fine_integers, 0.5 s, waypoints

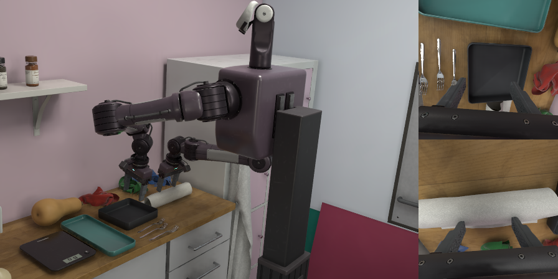R 543 -90 950, 26 0 -96, 0 100 0, 80. L 474 160 1014, 21 0 -98, 98 3 21, 76. Base. Camera -764 1255 1708, 60 -75 -27, -77 -64 6
54326,-9016,95027,49,28748,-42,7963,47371,15952,101351,20787,21393,2156,7613,0,0,0

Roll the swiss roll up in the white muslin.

56382,-8997,94317,42,28760,-23,7962,47400,15916,101335,20793,21395,2150,7613,11,-16,1
